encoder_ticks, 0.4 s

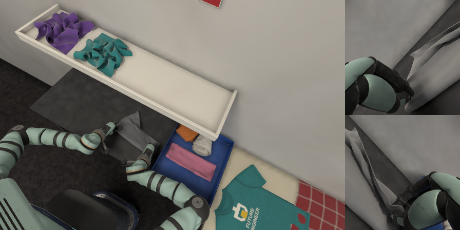R joints 76 46 -92 117 36 -97 137, 515 -91 829, 35 1 -94, 94 0 35, 0, tips 13 35 103, 18 47 105, 4 47 104. L joints 45 45 -57 119 26 -93 105, 516 130 829, 35 0 -94, -94 0 -35, 0, tips 12 -42 101, 19 -43 104, 4 -43 104. Torso joints 215. Base. Camera 268 -220 1776, 45 11 -89, 46 -88 12
2908,2573,1007,3377,2460,944,3604,0,13,35,103,18,47,105,4,47,104,2556,2559,1404,3399,2343,986,3238,0,12,-42,101,19,-43,104,4,-43,104,215,0,0,2048

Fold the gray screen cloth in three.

2937,2582,1009,3387,2548,965,3578,20,13,21,105,18,58,105,4,58,105,2566,2559,1431,3409,2453,945,3221,15,12,-23,105,18,-55,106,4,-56,105,215,0,0,2048
